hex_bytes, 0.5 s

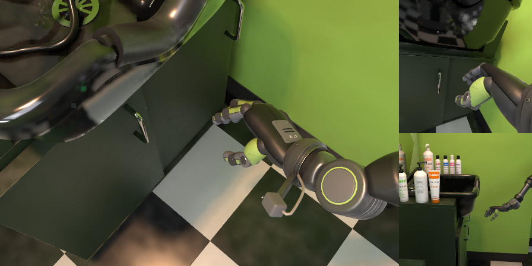R 43 592 244, -57 81 9, -17 -23 96, 42, tips 16 21 113, 25 80 114, 6 80 114, -11 81 111, -27 78 98. Camera 1259, 0 92 39, 100 0 0

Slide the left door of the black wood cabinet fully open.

84B82BAB95CBA8BB1F798800800800800800800800800800800800800800800800
